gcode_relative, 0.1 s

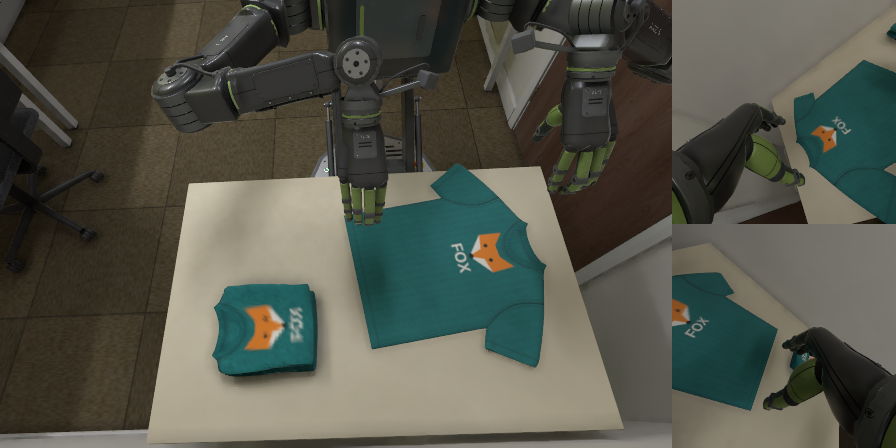R 448 -77 197, 0 0 -100, 100 2 0, 88, tips 15 -4 125, 21 97 127, 4 101 125, -12 101 122, -28 101 104. L 435 217 245, 0 0 -100, -100 -2 0, 88, tips 15 4 125, 21 -97 127, 4 -101 125, -12 -101 122, -28 -101 104. Base. Camera 790 -129 780, -44 -2 -90, 4 100 -4

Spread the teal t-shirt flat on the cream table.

T1 G91 G1 X0.1 Y-1.7 Z-11.7 A0.4 B0.0 C0.4 S83.3
T1 M100 (middle) 0.0 -2.6 0.6
T1 M100 (ring) 0.0 -1.8 0.0
T1 M100 (little) 0.0 2.2 -1.5
T2 G91 G1 X-1.7 Y0.9 Z-15.4 A0.0 B0.0 C0.4 S83.3
T2 M100 (middle) 0.0 2.6 0.6
T2 M100 (ring) 0.0 1.6 0.0
T2 M100 (little) 0.0 -2.2 -1.5
